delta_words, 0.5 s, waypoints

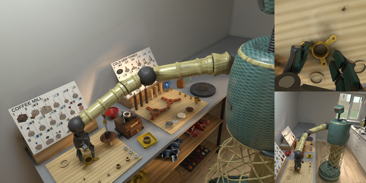R -397 903 817, -1 100 1, -98 -1 -21, 60. Base. Camera 968, -6 52 85, 99 11 0

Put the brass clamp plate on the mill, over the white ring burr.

R left 1 down 30 away 1 tipaway 0 B500500500
